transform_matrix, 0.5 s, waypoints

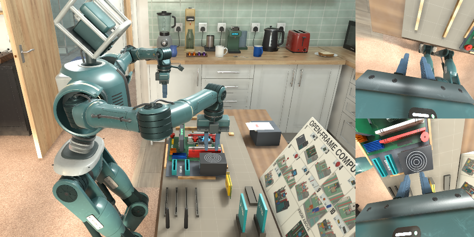R 482 -157 139, -1 0 -100, 100 0 -1, 26. L 284 327 164, 0 0 -100, 0 -100 0, 31. Base. Camera 376 -1080 683, -2 91 -42, 100 2 0
right matrix: 0.000 1.000 -0.007 0.482 1.000 0.000 0.003 -0.157 0.003 -0.007 -1.000 0.139; gripper: 0.026
left matrix: 1.000 0.000 0.002 0.284 0.001 -1.000 -0.003 0.327 0.002 0.003 -1.000 0.164; gripper: 0.031
base: 0.000 0.000 0.000

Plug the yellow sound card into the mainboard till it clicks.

right matrix: 0.001 1.000 0.000 0.529 1.000 -0.001 -0.002 -0.244 -0.002 0.000 -1.000 0.126
left matrix: 1.000 0.000 0.000 0.284 0.000 -1.000 -0.003 0.327 0.000 0.003 -1.000 0.164
